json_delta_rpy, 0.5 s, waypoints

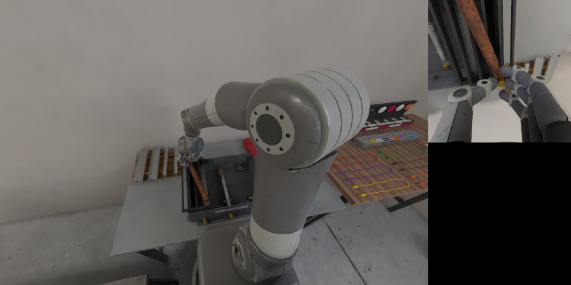R 487 188 201, 12 18 -98, 10 98 19, 12, tips 0 -15 175, 30 11 177, 0 20 179, -30 10 177. Base. Camera 19 142 788, 68 -12 -72, -18 -98 0

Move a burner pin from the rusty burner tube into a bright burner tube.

{"arm": {"position": {"x": 58.2, "y": 21.6, "z": 38.6}, "rotation": {"roll": -0.5, "pitch": 0.1, "yaw": -0.5}, "grip": 0.00, "thumb": {"thumb_x": 0.0, "thumb_y": 3.6, "thumb_z": -1.2}, "index": {"index_x": 0.0, "index_y": 0.2, "index_z": 0.1}, "middle": {"middle_x": 0.0, "middle_y": -6.6, "middle_z": -1.9}, "ring": {"ring_x": 0.0, "ring_y": 1.4, "ring_z": 0.4}}, "base": {"forward": -0.1, "left": 0.0, "turn_left": 0.0}}
